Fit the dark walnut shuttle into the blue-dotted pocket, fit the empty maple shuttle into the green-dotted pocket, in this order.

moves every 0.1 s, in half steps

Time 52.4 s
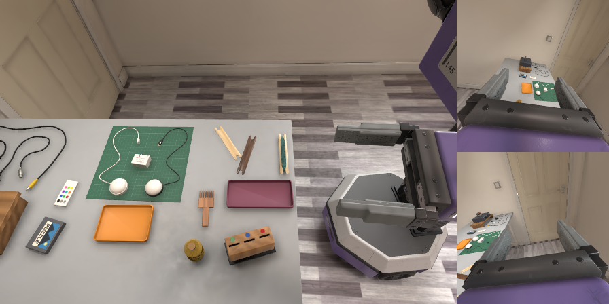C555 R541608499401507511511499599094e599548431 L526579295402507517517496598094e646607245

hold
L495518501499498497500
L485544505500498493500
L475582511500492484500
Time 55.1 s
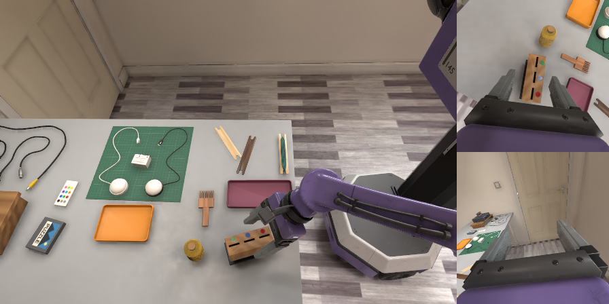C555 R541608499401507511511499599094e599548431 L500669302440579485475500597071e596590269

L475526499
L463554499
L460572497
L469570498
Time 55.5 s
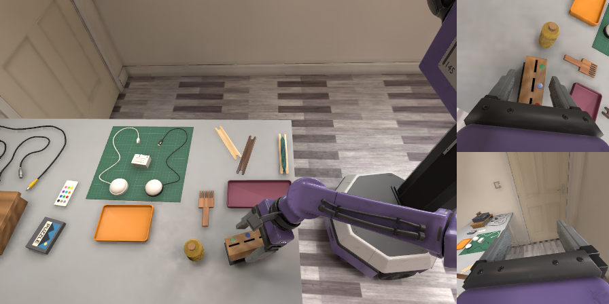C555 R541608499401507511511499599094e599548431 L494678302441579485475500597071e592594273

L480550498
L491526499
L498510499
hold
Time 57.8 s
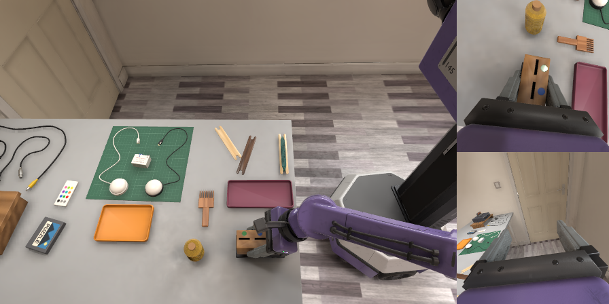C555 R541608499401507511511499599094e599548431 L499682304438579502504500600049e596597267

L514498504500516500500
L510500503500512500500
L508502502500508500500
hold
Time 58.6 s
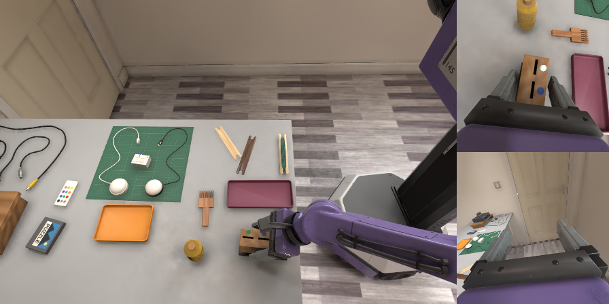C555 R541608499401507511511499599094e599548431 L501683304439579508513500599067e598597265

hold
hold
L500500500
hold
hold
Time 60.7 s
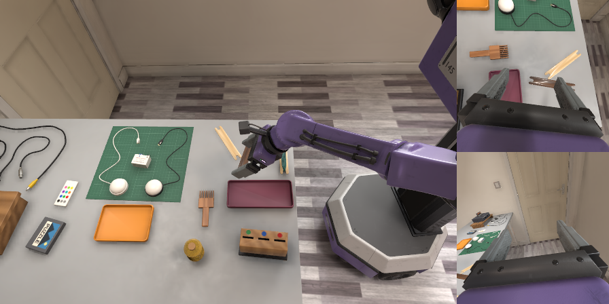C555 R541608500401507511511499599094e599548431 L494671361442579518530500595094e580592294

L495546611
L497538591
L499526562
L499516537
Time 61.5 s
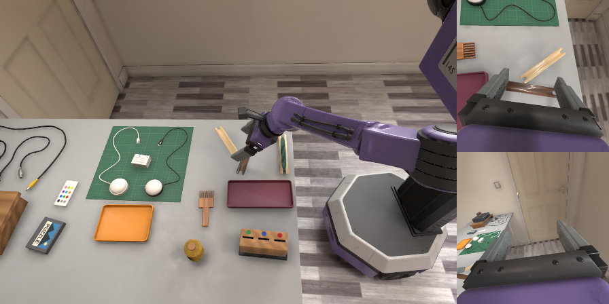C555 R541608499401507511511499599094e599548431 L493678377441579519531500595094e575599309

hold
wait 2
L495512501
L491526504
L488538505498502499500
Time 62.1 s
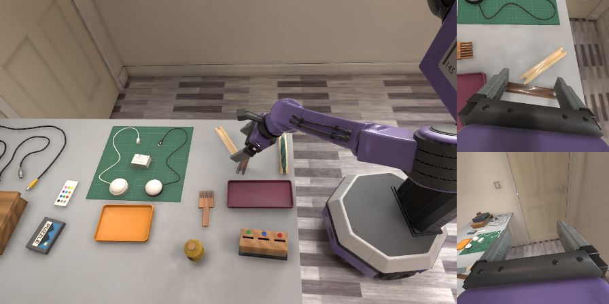C555 R541608499401507511511499599094e599548431 L492681378441579519531500595094e575600310

L488542505
L491536504
L495530501499500502500
L497518501
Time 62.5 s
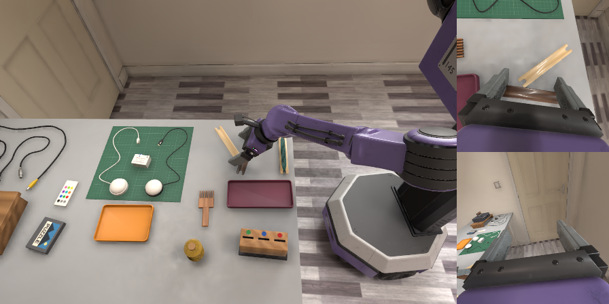C555 R541608499401507511511499599094e599548431 L491687378442579519532501595094e575605313

L501514498
L509506496500494500500
L518502492500490500500
L525500489500486500500
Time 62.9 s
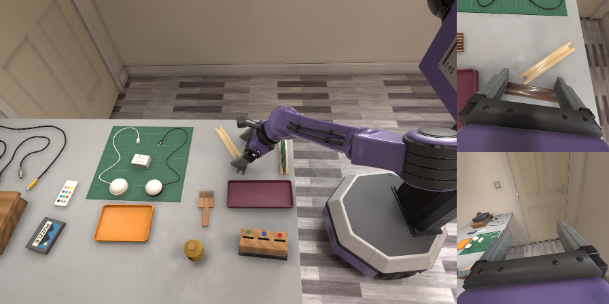C555 R541608499401507511511499599094e599548431 L492688377441579517528501596094e575605313

L527500486500484500500
L527500486500484500500
L527500486500484500500
L529502487500484500500
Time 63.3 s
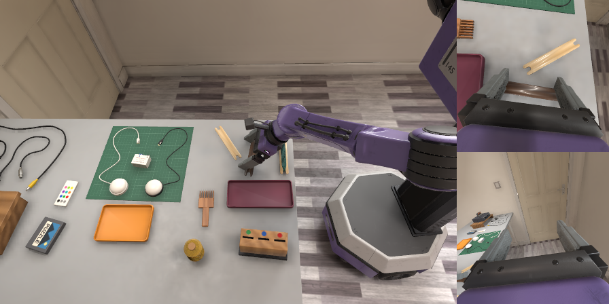C555 R541608499401507511511499599094e599548431 L497688375439579511519501598094e575603312

L528500488500484500500
L518500492
hold
hold
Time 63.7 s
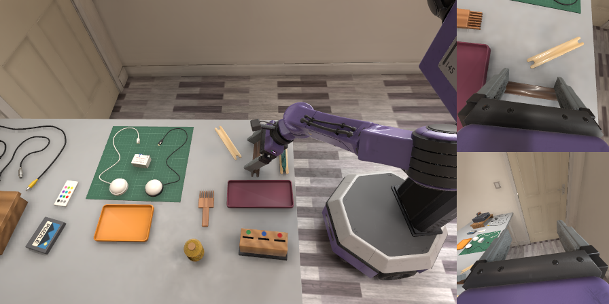C555 R541608499401507511511499599094e599548431 L500688374439579508513500599094e575601311

hold
hold
L502496501
L502488501
L497476501
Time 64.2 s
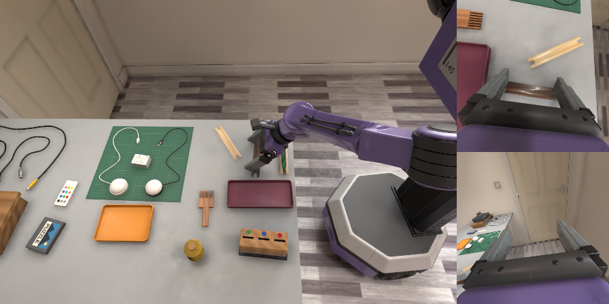C555 R541608499401507511511499599094e599548431 L500687374439579508513501599094e575600311

L493466500
L493460500500508500500
L498460499498518499491
L501466498498532499500
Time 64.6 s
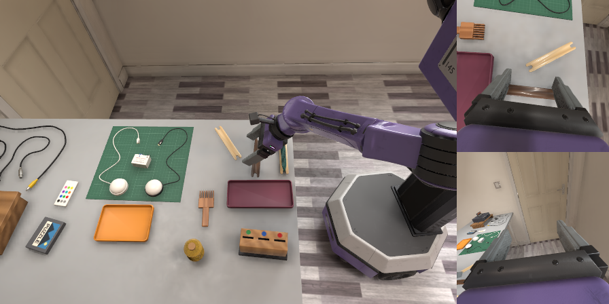C555 R541608500401507511511499599094e599548431 L499681374440579511519501598085e576597309

L503476499498540499494
L504484498499546497500
L504486498499546497494
L504488498500548500500
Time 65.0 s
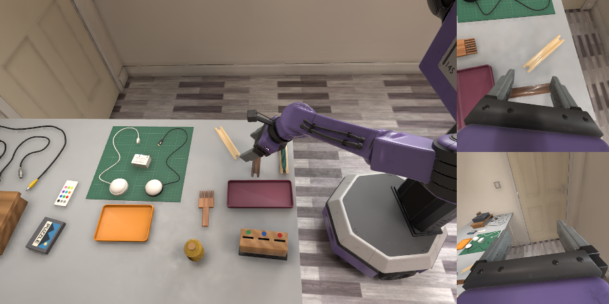C555 R541608499401507511511499599094e599548431 L500678374445580526544502590073e577596302

L504488498500548500493
L506492494500546500500
L504492493498546499494
L507494492498546499500
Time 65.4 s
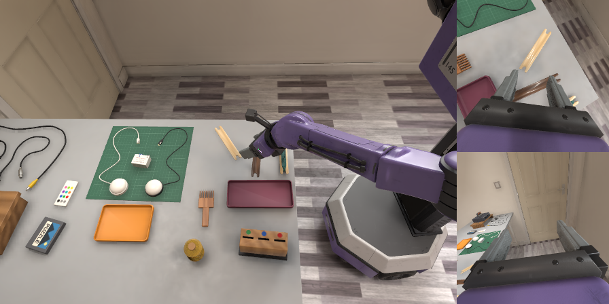C555 R541608499401507511511499599094e599548431 L501676373455580539567502574060e578598296

L505494491498548499494
L508498491499548497500
L507498492501548498493
L508500491500548500500
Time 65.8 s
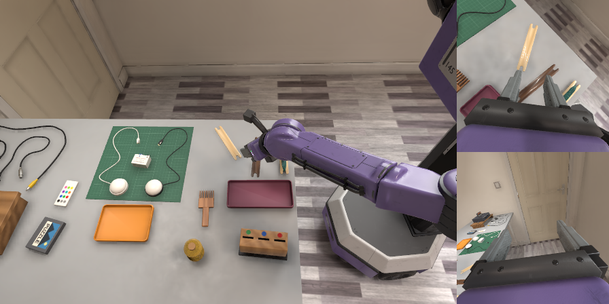C555 R541608499401507511511499599094e599548431 L502675371468581549585501553047e579604291

L510500492500548500496
L508502491498548499500
L510502492498548499500
L509504493498548499500
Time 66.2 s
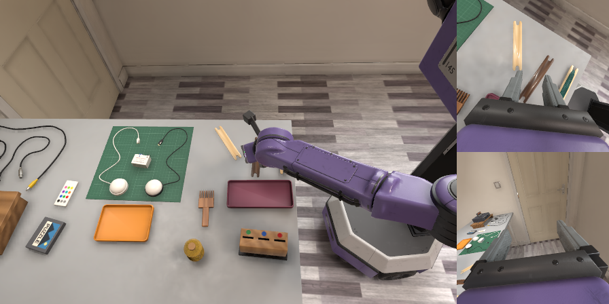C555 R541608499401507511511499599094e599548431 L503676370483581556596501528043e579610292

L509504493500548500500
L509506493501548498500
L509506493500546500500
L509506493498542499500
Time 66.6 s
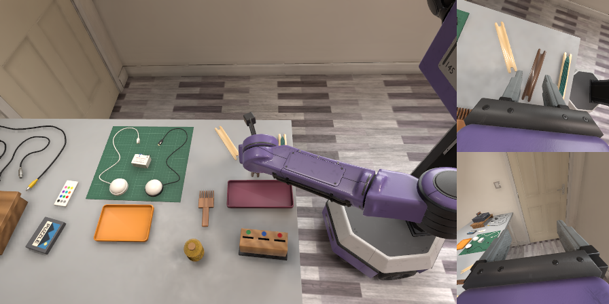C555 R541608499401507511511499599094e599548431 L505677368499581558600501500043e577613297

L507506495498534499500
L505506496498522499500
L502508497500512500500
L501506498500506500500
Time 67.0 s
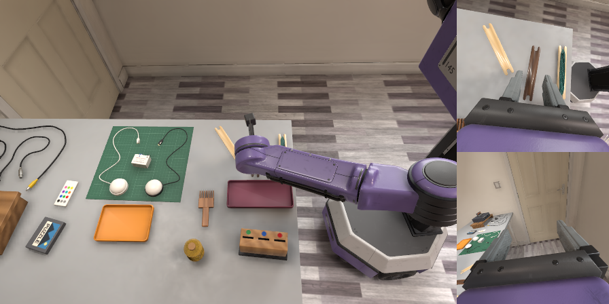C555 R541608500401507511511499599094e599548431 L506678368507582557599500487043e576615302

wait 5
L500500500
hold
hold
L502514508
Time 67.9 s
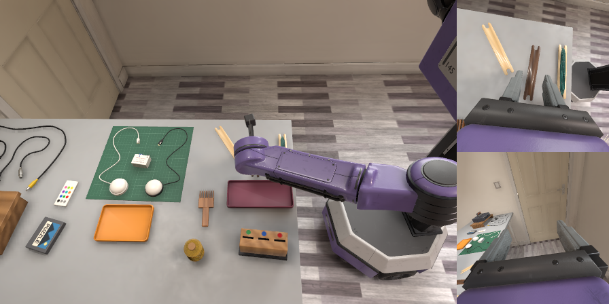C555 R541608499401507511511499599094e599548431 L505678368508582557599500486043e576615303

L503526515
L503538523
L503540523
L502538520
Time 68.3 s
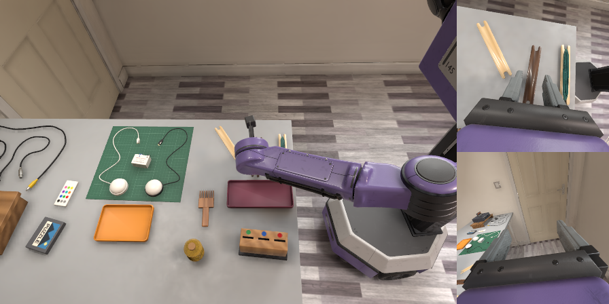C555 R541608499401507511511499599094e599548431 L506684371508582557599500486043e576618306

L501530514
L500522507
L501514503
L500508500
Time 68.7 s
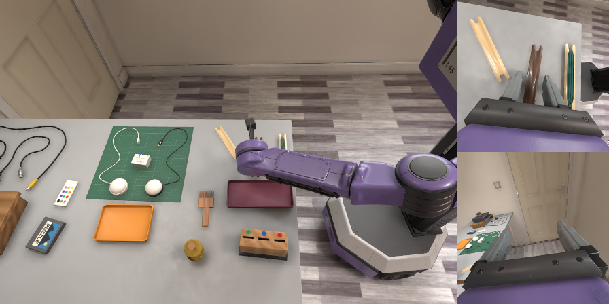C555 R541608499401507511511499599094e599548431 L506688373508582557599500486043e576621309

L500504500
hold
hold
L500502500500500500460
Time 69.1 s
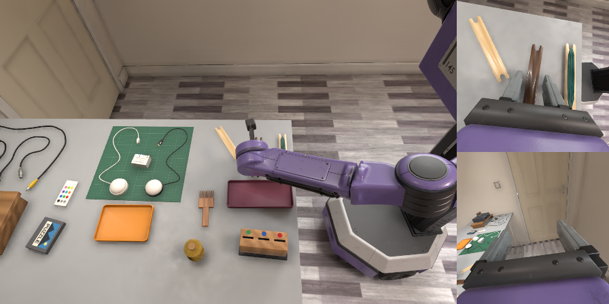C555 R541608499401507511511499599094e599548431 L506688373508582557599500486042e576621309

L500502500500500500460
L500502500500500500472
hold
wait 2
L495476504
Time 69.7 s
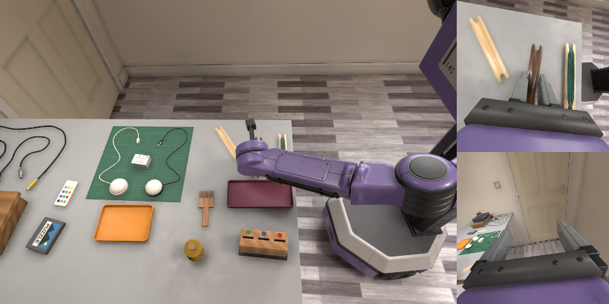C555 R541608499401507511511499599094e599548431 L506688373508582557599500486024e576621309

L490446506497500501500
L483408506490500501500
L484386504482500503500
L486384496470500503500
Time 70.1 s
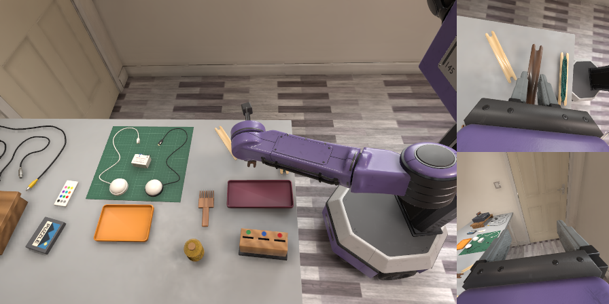C555 R541608499401507511511499599094e599548431 L503673373507585552599500487024e575614310

L494396487460500505500
L499416474455500506500
L503430463452500507500
L506446450452500507500
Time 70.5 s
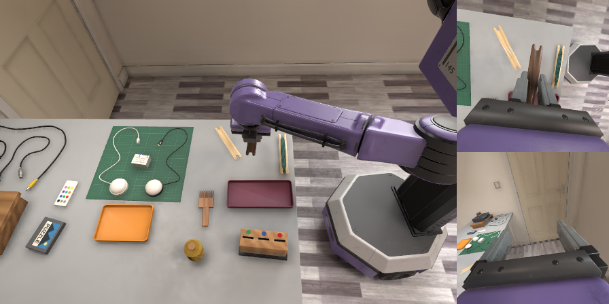C555 R541608500401507511511499599094e599548431 L503659369503596528599500487024e575600314

L509456441452500507500
L513466431452500507500
L513472422452500507500e513442501
L513478415451500504500
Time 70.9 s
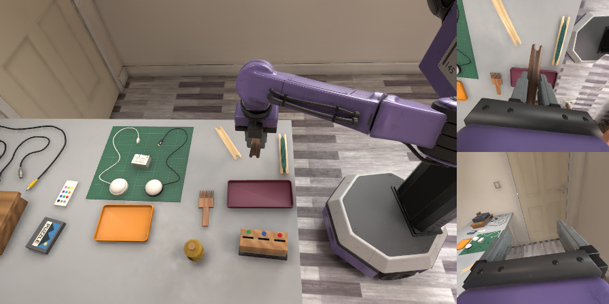C555 R541608499401507511511499599094e599548431 L505653357499600501599501486024e577590314

L512482408451500504500
L510486404450500506500
L508490400452500507500
L507492397452500507500
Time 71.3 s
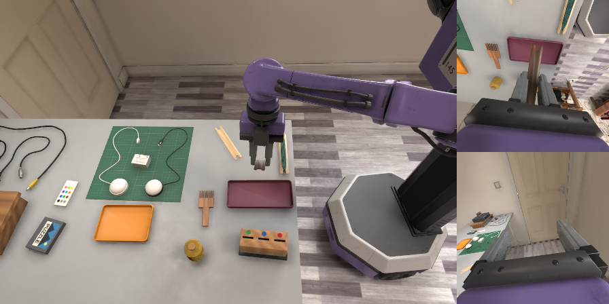C555 R541608500401507511511499599094e599548431 L507651341496596473599500487024e579582314

L506494399452500507500
L505496401450500506500
L503496404450500506500
L501498408450500506500
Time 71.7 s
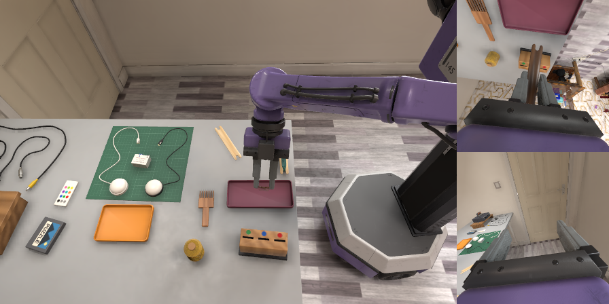C555 R541608499401507511511499599094e599548431 L507649324493584447599500487024e581578314

L498498413452500507500
L497500422452500507500
L498502429453500505500
L497510438460500505500
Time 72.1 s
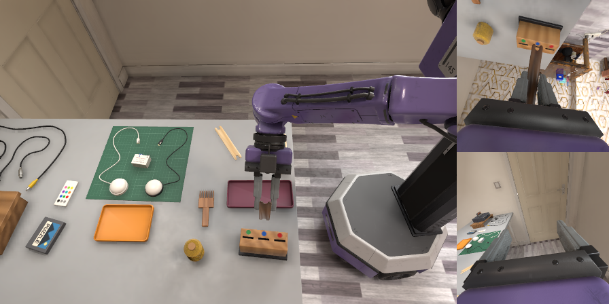C555 R541608499401507511511499599094e599548431 L507649311490566426599500487024e581578317

L496518447468500502500
L498522464480500502500
L498520480
hold
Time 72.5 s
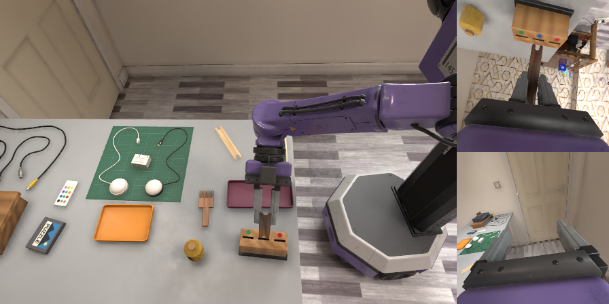C555 R541608499401507511511499599094e599548431 L506653305490557419599500487024e580581319

hold
hold
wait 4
L502504501502500501500
L502510501
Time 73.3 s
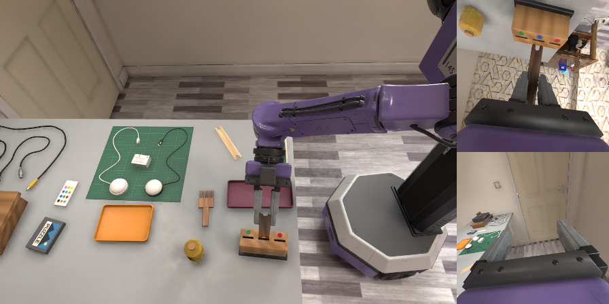C555 R541608499401507511511499599094e599548431 L506653305489557419599500487024e580582319

L500514500
L500516500
L500518500
L500522500
